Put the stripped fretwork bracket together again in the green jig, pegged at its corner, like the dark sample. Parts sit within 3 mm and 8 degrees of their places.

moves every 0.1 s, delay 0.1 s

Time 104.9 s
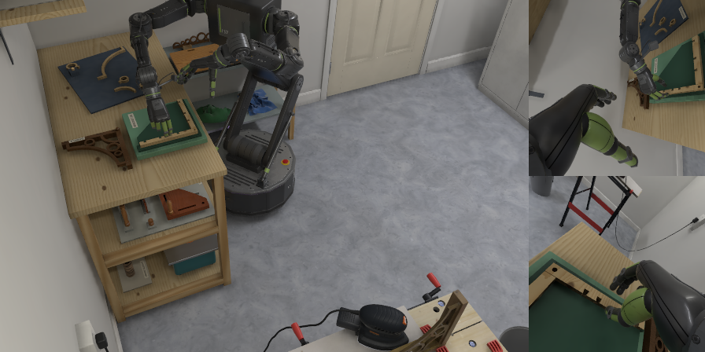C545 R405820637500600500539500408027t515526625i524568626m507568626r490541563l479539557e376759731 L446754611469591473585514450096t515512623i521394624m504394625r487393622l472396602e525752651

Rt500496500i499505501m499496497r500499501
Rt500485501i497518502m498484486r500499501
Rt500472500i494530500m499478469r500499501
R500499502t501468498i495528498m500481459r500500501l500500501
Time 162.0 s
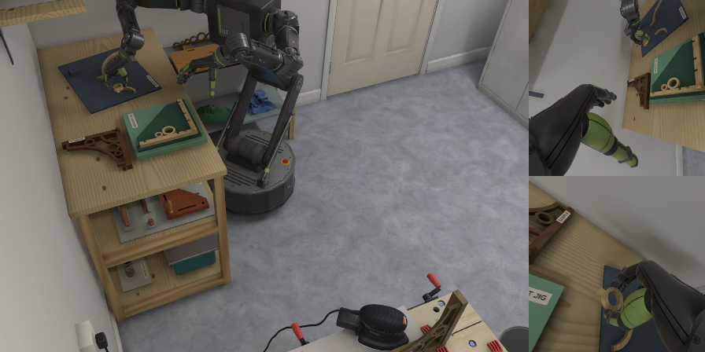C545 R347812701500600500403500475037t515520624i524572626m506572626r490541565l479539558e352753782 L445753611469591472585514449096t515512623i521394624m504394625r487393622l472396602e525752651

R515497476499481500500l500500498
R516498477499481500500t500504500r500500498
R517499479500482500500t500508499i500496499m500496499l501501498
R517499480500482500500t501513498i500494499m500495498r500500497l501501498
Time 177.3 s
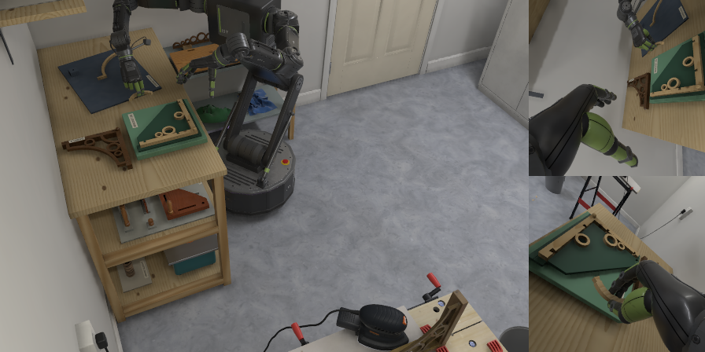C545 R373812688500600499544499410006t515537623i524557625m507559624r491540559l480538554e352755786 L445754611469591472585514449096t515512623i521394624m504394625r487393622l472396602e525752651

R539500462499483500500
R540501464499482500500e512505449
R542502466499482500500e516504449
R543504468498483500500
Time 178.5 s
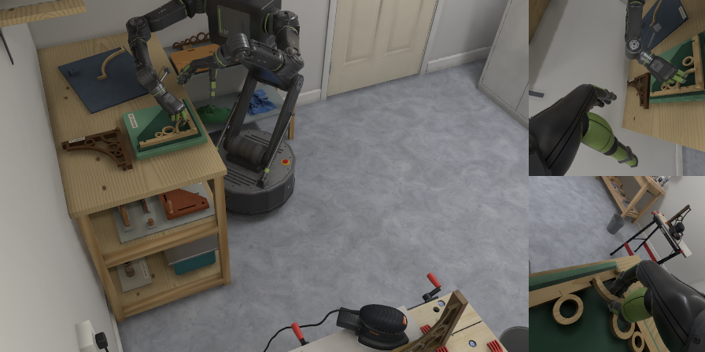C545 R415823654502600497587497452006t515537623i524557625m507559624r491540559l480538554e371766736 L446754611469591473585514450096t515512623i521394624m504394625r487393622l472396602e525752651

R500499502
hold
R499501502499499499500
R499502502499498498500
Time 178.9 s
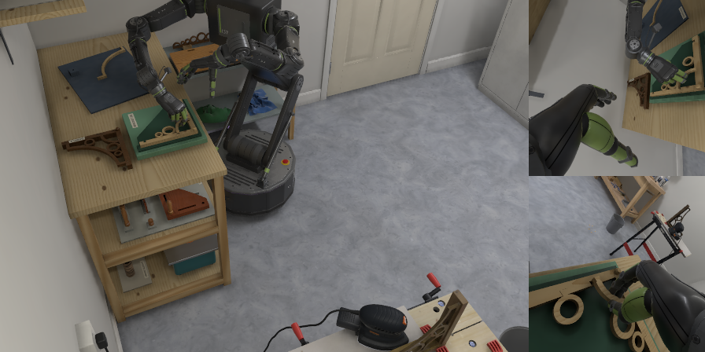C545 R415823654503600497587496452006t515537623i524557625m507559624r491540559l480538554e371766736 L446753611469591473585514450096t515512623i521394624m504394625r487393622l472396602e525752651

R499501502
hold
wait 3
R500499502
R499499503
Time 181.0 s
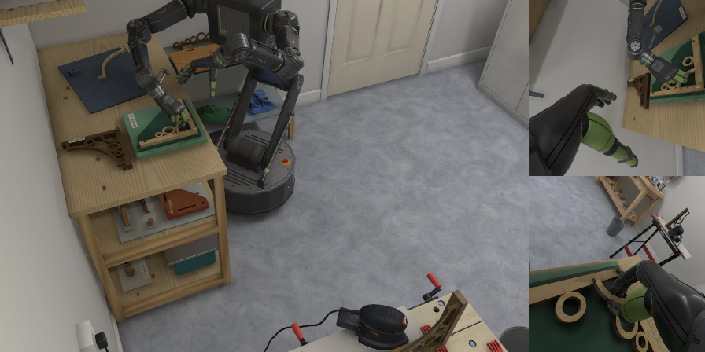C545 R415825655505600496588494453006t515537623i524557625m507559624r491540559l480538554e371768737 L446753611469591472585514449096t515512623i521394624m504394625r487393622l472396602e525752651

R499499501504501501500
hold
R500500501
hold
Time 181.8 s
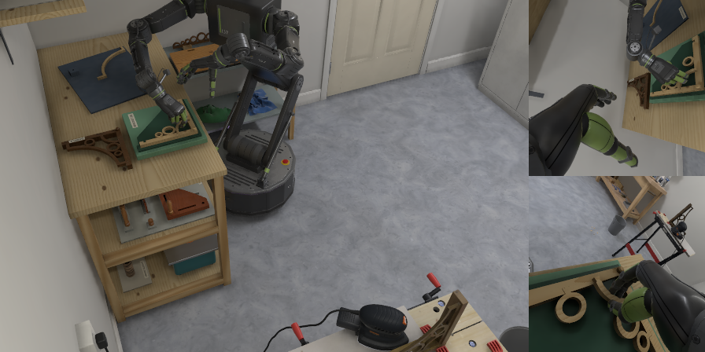C545 R415826655504600500588496452006t515537623i524557625m507559624r491540559l480538554e372768736 L446754611469591473585514449096t515512623i521394624m504394625r487393622l472396602e525752651

R500500501
hold
hold
hold
R500502502498500500500
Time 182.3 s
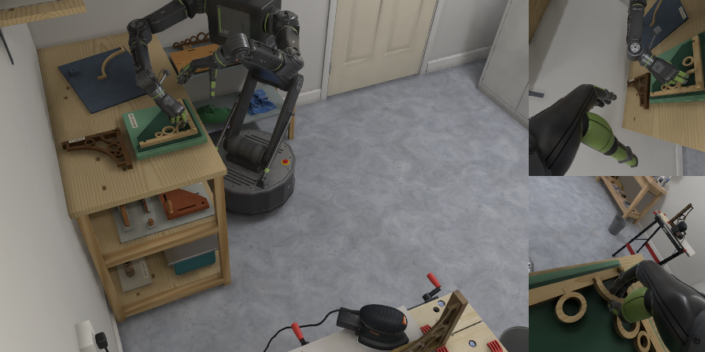C545 R415826655504600500588496452006t515537623i524557625m507559624r491540559l480538554e372768736 L446754611469591473585514449096t515512623i521394624m504394625r487393622l472396602e525752651

R499505502496500500500
R499504502
R500501502
hold
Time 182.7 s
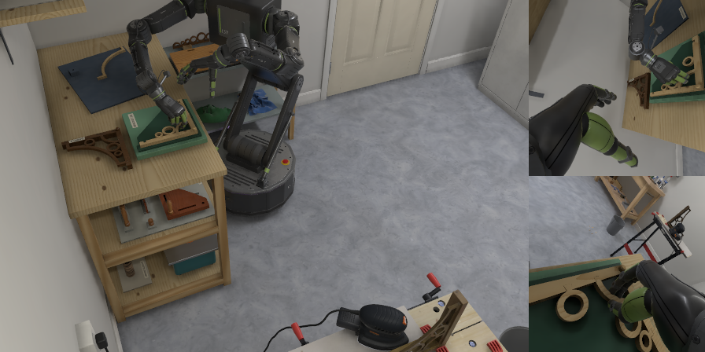C545 R415828655504600497588495452006t515537623i524557625m507559624r491540559l480538554e371770737 L446754611469591473585514450096t515512623i521394624m504394625r487393622l472396602e525752651

hold
R500499501t502518493i498491496m499491496l499500500
Rt501506498i499497499m500497499l499500500
Rt500499500i500501500m500501500l501500500
Rt500497500i500503500m500503500l501500500
Rm500503500
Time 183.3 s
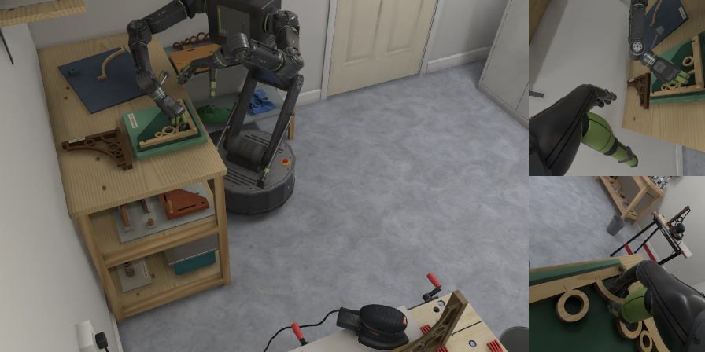C545 R415828655504600497588495452009t515535624i523559625m507560625r491540558l479538554e371770737 L446754611469591473585514449096t515512623i521394624m504394625r487393622l472396602e525752651

Rt500498500i500502500
Rm500500499
Rm500499500
R500498501
R500491501
R500484501t500499500i500501500r500500502l500500501
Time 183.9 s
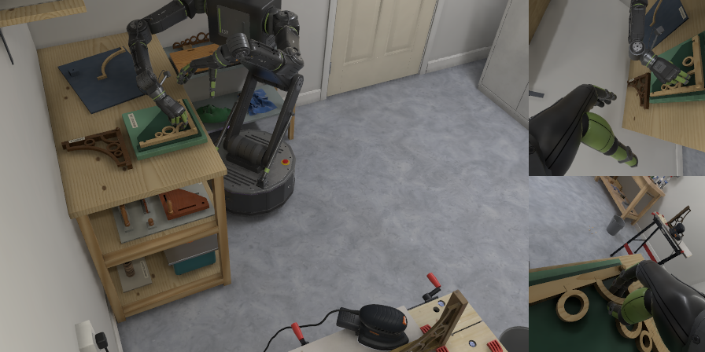C545 R415828655504600497588495452013t515533623i523561625m507562625r491540558l479538554e371770737 L446754611469591473585514449096t515512623i521394624m504394625r487393622l472396602e525752651

R500480502m499501500r500500504l500500502
R500482502t500498500i500501500r500499504l500501504e499489499
R499488501t500499501i500501500r500500502
Rt500499501r500500502l500501503
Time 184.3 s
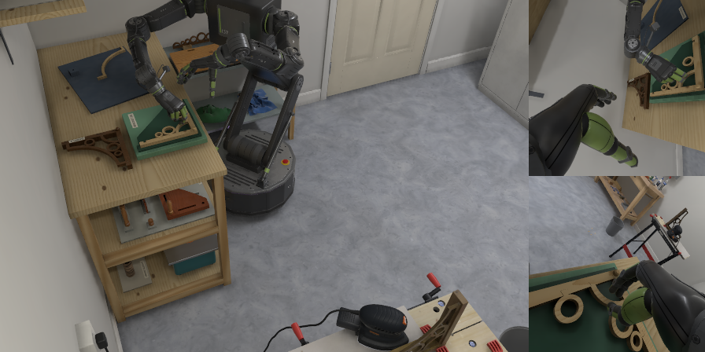C545 R415821655504600496588495452015t515532623i523562625m507562625r491540562l479538556e371766737 L446753611469591473585514449096t515512623i521394624m504394625r487393622l472396602e525751651

Rr500500502
hold
R499497503t500497500i500503500m500503500r499500502
R492491508499505500500
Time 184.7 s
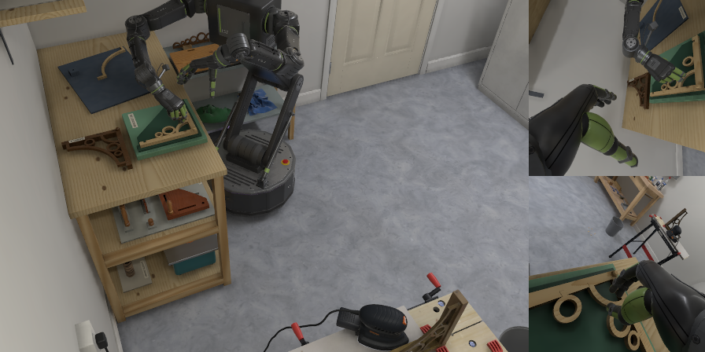C545 R415820655504600497588495452016t515531624i523562625m506562625r491539564l479539559e370765737 L446754611469591473585514450096t515512623i521394624m504394625r487393622l472396602e525751651

R483485515498510500500
R476485521497515500500r500501501
R472488525495517501500
R472490526493517501500e477486544
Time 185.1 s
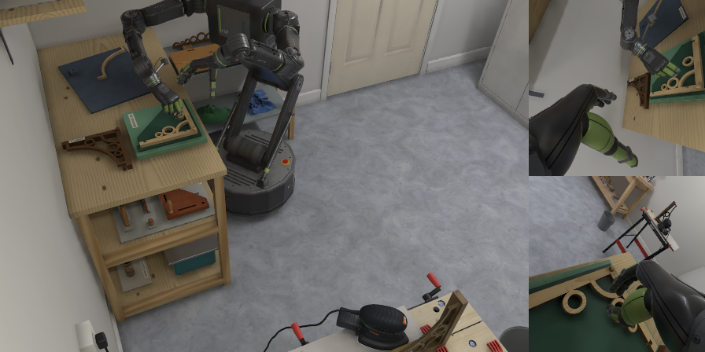C545 R408815660503600494581494441022t515528624i523565625m506565625r490540565l479539559e364762746 L446754611469591473585514449096t515512623i521394624m504394625r487393622l472396602e525751651

R473492526492517501500
R475493526491517502500
R476494525490516502500
R476494525490516502500
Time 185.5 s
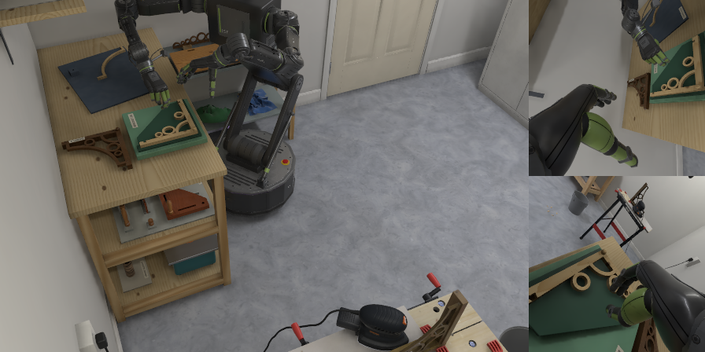C545 R396812671498598481563487424022t515528624i523565625m506565625r490540566l479539559e355756766 L445753611469591473585514449096t515512623i521394624m504394625r487393622l472396602e525751651

R477495526490516501500
R477495526491516501500
R477495526491517501500
R476494526491517501500
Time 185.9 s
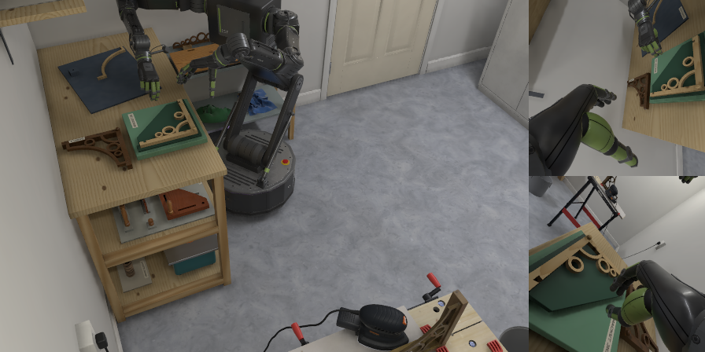C545 R386810681490594468544476414022t515528624i523565625m506565625r490540566l479539559e352757786 L445753611469591473585514449096t515512623i521394624m504394625r487393622l472396602e525751651

R475495528492518501500
R475496529494518500500
R475496529496519499500
R474496529497519498500
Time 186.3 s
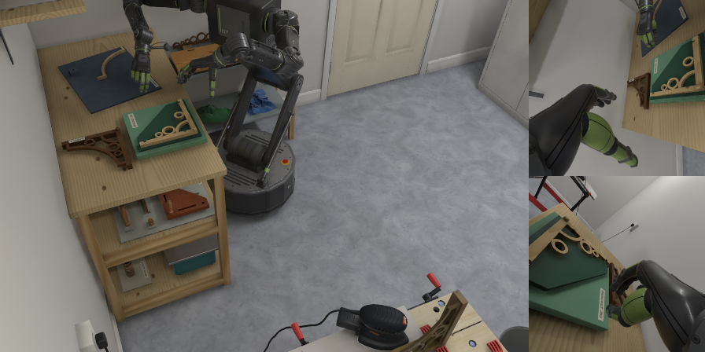C545 R375808693480590462520465408022t515528624i523565625m506565625r490540566l479539559e354761804 L445753611469591473585514449096t515512623i521394624m504394625r487393622l472396602e525751651

R474496529498519497500
R475497530499519497500
R475497531499519498500
R476498531498518498500
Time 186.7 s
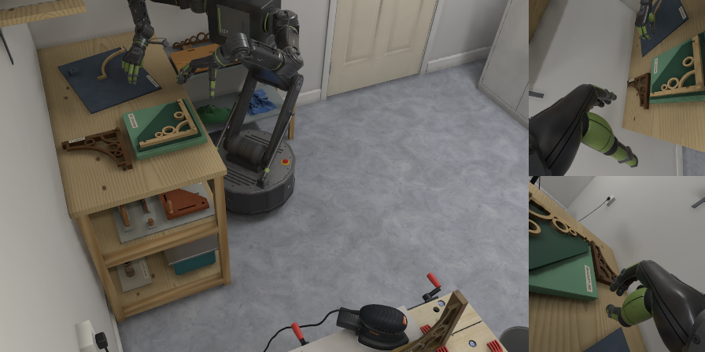C545 R363807706473590465492462408022t515528624i523565625m506565625r490540566l479539559e358760818 L445753611469591472585514449096t515512623i521394624m504394625r487393622l472396602e525751651

R476499531498518497500
R476499531498519497500
R477499532498519498500
R477500532498519498500e512498519
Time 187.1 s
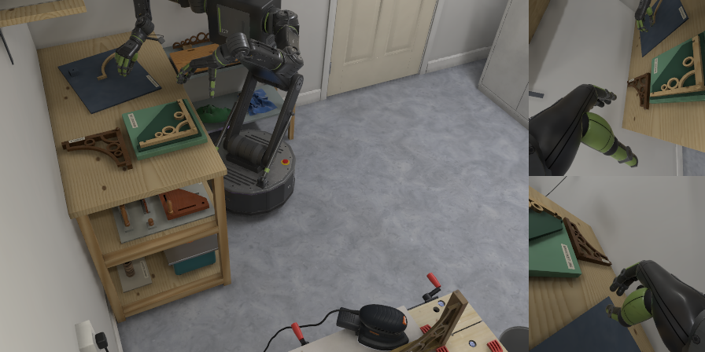C545 R352806719468590470466460415022t515528624i523565625m506565625r490540566l479539559e364757829 L445753611469591472585514449096t515512623i521394624m504394625r487393622l472396602e525751651

R477501532498519498500e512499518
R478502533498519498500e511499516
R478501533499519497500
R478502532499518496500
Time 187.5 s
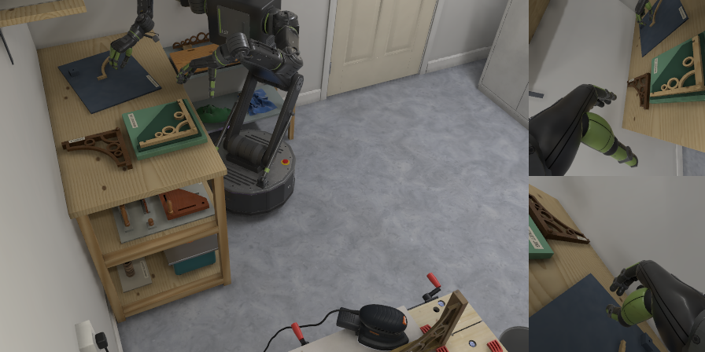C545 R341807734464590477442459430022t515528624i523565625m506565625r490540566l479539559e369755837 L445753611469591472585514449096t515512623i521394624m504394625r487393622l472396602e524752651

R479503532500518494500
R480503532501518493500
R481503531501517492500
R481503530501516491500
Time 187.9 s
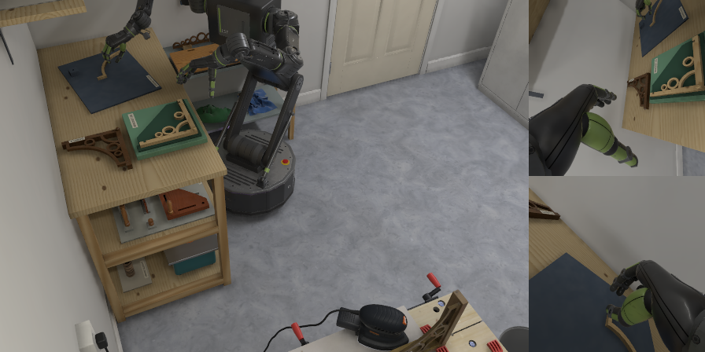C545 R332809748467593486422464448022t515528624i523565625m506565625r490540566l479539559e374754842 L445754611469591472585514449096t515512623i521394624m504394625r487393622l472396602e525752651

R481503529501516490500
R482503529502517490500
R483503529502516490500e503502503
R483504530501516490500
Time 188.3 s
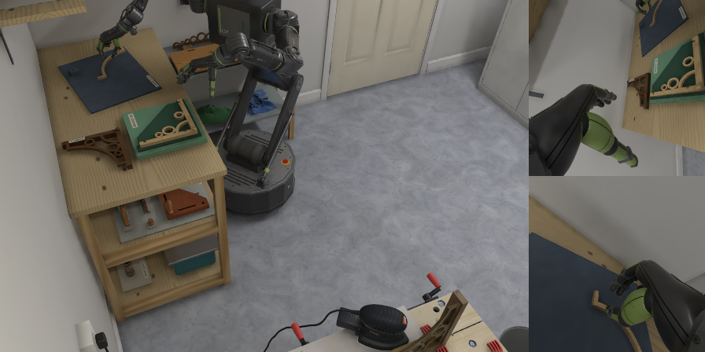C545 R324811761478597494408478469022t515528624i523565625m506565625r490540566l479539559e376753844 L445753611469591472585514449096t515512623i521394624m504394625r487393622l472396602e525751651

R483504531501517491500
R482506532501517491500
R482511533500517492500
R483519534500517494500
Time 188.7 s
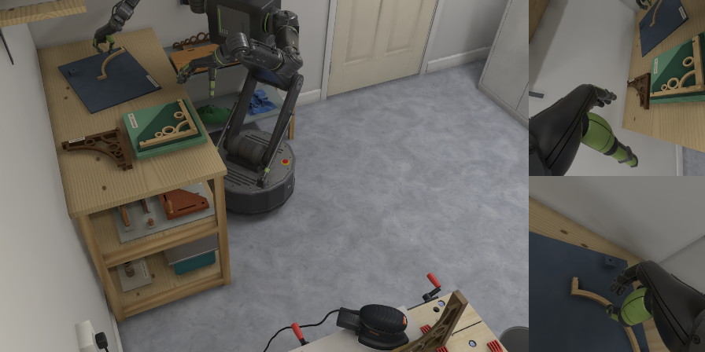C545 R317814774492600499401492493022t515528624i523565625m506565625r490540566l479539559e377753845 L445753611469591472585514449096t515512623i521394624m504394625r487393622l472396602e524752651

R485527532500517496500
R489531524500512498500
R495529514500507499500
R499518507501503500500
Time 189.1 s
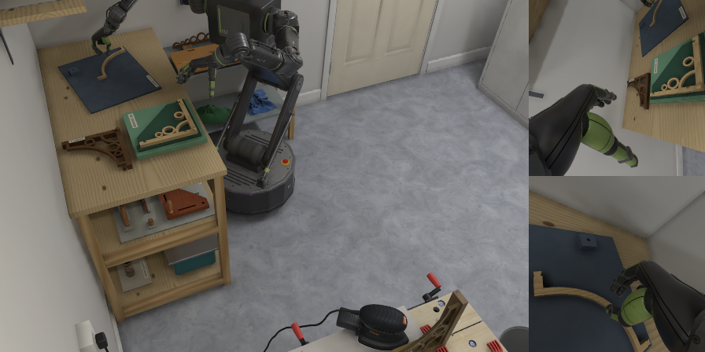C545 R310825787500600499401500516022t515528624i523565625m506565625r490540566l479539559e376753844 L445753611469591472585514449096t515512623i521394624m504394625r487393622l472396602e524752651

hold
hold
hold
hold
